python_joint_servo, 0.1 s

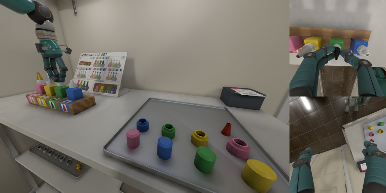R joints -15 141 45 87 -44 96 117, 398 -317 367, 0 0 -100, 0 100 0, 126, tips 0 -75 146, 12 74 147, -12 74 147. L joints 56 123 -70 94 -61 70 -88, 279 631 137, 0 -1 -100, 31 -95 1, 13, tips 0 15 146, 12 -15 147, -12 -15 147. Torso joints 474. Base. Head 39 20. Camera 180 59 206, 73 59 -34, 63 -78 0
right.servo_j([-0.270, 2.467, 0.779, 1.520, -0.770, 1.684, 2.046])
right.gripper.move(0.126)
right.move_thumb(0.000, -0.075, 0.146)
right.move_index(0.012, 0.074, 0.147)
right.move_middle(-0.012, 0.074, 0.147)
left.servo_j([0.979, 2.154, -1.220, 1.640, -1.071, 1.229, -1.531])
left.gripper.move(0.013)
left.move_thumb(0.000, 0.015, 0.146)
left.move_index(0.012, -0.015, 0.147)
left.move_middle(-0.012, -0.015, 0.147)
torso.move(0.474)
base.move(0.000, 0.000, 0.000)
head.move(0.680, 0.348)

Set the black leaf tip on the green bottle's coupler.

left.gripper.move(0.023)
left.move_thumb(0.000, 0.022, 0.146)
left.move_index(0.012, -0.022, 0.147)
left.move_middle(-0.012, -0.022, 0.147)
